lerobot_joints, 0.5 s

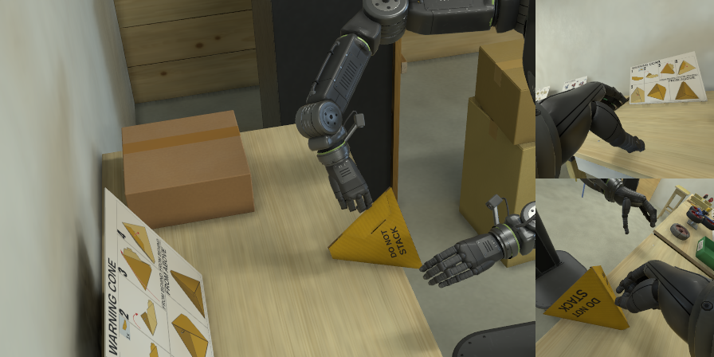R joints 93 16 -114 72 132 -64 -55, 493 -20 132, -22 -24 -95, -20 96 -20, 1, tips 13 32 105, 20 49 105, 5 43 105, -9 34 55, -18 33 50. L joints -19 39 -32 137 -54 -61 108, 409 191 125, 74 -19 -65, -63 -55 -55, 70, tips 12 2 104, 18 -80 105, 3 -81 105, -11 -81 102, -23 -81 89. Torso joints 753. Base. Camera 812 1213 1144, -9 -80 -59, -98 16 -8
{"right_j1.pos": 93.0, "right_j2.pos": 16.2, "right_j3.pos": -114.4, "right_j4.pos": 71.6, "right_j5.pos": 132.0, "right_j6.pos": -63.8, "right_j7.pos": -55.2, "right_grip.pos": 2, "right_thumb_x.pos": 12.7, "right_thumb_y.pos": 32.0, "right_thumb_z.pos": 104.5, "right_index_x.pos": 19.9, "right_index_y.pos": 49.0, "right_index_z.pos": 105.5, "right_middle_x.pos": 5.1, "right_middle_y.pos": 43.1, "right_middle_z.pos": 105.4, "right_ring_x.pos": -8.7, "right_ring_y.pos": 33.5, "right_ring_z.pos": 55.4, "right_little_x.pos": -18.4, "right_little_y.pos": 32.7, "right_little_z.pos": 50.3, "left_j1.pos": -19.2, "left_j2.pos": 39.3, "left_j3.pos": -32.0, "left_j4.pos": 136.7, "left_j5.pos": -54.1, "left_j6.pos": -61.4, "left_j7.pos": 108.1, "left_grip.pos": 87, "left_thumb_x.pos": 12.4, "left_thumb_y.pos": 2.1, "left_thumb_z.pos": 104.4, "left_index_x.pos": 18.1, "left_index_y.pos": -80.2, "left_index_z.pos": 105.3, "left_middle_x.pos": 3.3, "left_middle_y.pos": -80.9, "left_middle_z.pos": 105.3, "left_ring_x.pos": -10.5, "left_ring_y.pos": -81.3, "left_ring_z.pos": 102.3, "left_little_x.pos": -22.8, "left_little_y.pos": -80.7, "left_little_z.pos": 89.5, "t1.pos": 753.4, "forward.pos": 0.0, "left.pos": 0.0, "turn_left.pos": 0.0}

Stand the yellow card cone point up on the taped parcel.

{"right_j1.pos": 90.5, "right_j2.pos": 15.5, "right_j3.pos": -114.4, "right_j4.pos": 70.1, "right_j5.pos": 130.9, "right_j6.pos": -63.1, "right_j7.pos": -56.5, "right_grip.pos": 69, "right_thumb_x.pos": 12.7, "right_thumb_y.pos": 4.3, "right_thumb_z.pos": 104.7, "right_index_x.pos": 20.0, "right_index_y.pos": 74.6, "right_index_z.pos": 105.5, "right_middle_x.pos": 5.2, "right_middle_y.pos": 74.3, "right_middle_z.pos": 105.4, "right_ring_x.pos": -8.8, "right_ring_y.pos": 33.6, "right_ring_z.pos": 55.0, "right_little_x.pos": -18.2, "right_little_y.pos": 32.7, "right_little_z.pos": 50.3, "left_j1.pos": -19.2, "left_j2.pos": 39.3, "left_j3.pos": -32.0, "left_j4.pos": 136.6, "left_j5.pos": -54.1, "left_j6.pos": -61.4, "left_j7.pos": 108.1, "left_grip.pos": 87, "left_thumb_x.pos": 12.5, "left_thumb_y.pos": 2.0, "left_thumb_z.pos": 104.4, "left_index_x.pos": 18.1, "left_index_y.pos": -80.4, "left_index_z.pos": 105.2, "left_middle_x.pos": 3.4, "left_middle_y.pos": -81.1, "left_middle_z.pos": 105.3, "left_ring_x.pos": -10.5, "left_ring_y.pos": -81.4, "left_ring_z.pos": 102.3, "left_little_x.pos": -23.3, "left_little_y.pos": -82.1, "left_little_z.pos": 88.7, "t1.pos": 753.4, "forward.pos": -0.1, "left.pos": -0.2, "turn_left.pos": 0.0}
